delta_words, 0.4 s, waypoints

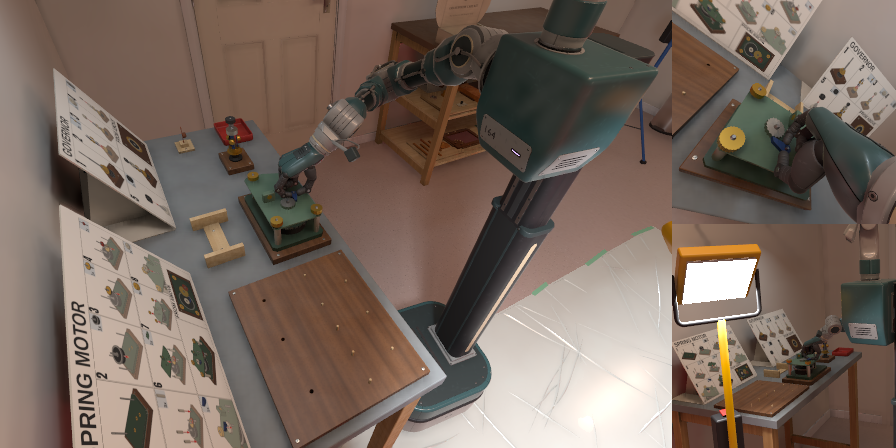R -66 597 705, -11 99 -4, -91 -12 -40, 3, tips 16 34 106, 18 59 108, 6 45 63, -10 43 56, -22 42 51. Base. Camera 671, 5 70 72, 100 -7 0

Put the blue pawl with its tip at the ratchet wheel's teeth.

R right 0 open 5t500496500i500503500m500500500r500500500l501499501 B500500500
